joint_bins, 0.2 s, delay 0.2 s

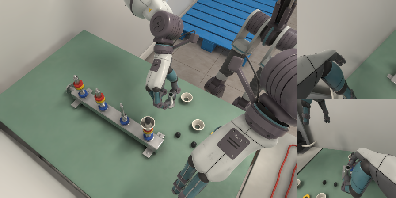R joints 93 48 -100 124 34 -47 98, 595 4 166, -6 46 -89, 99 13 0, 5, tips 25 37 133, 28 70 136, 9 55 80. L joints 66 43 -34 112 43 -95 39, 729 242 322, 0 0 -100, -100 0 0, 119, tips 21 13 152, 30 -130 154, 6 -130 154. Torso joints 523. Base. Camera 900 271 794, -35 -43 -83, -77 64 -2

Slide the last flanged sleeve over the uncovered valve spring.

138 134 126 114 154 141 103 0 128 128 128 128 128 128 128 128 128 128 128 128 128 128 128 128 255 128 128 128 128 128 128 128 128 128 128 128 128 128
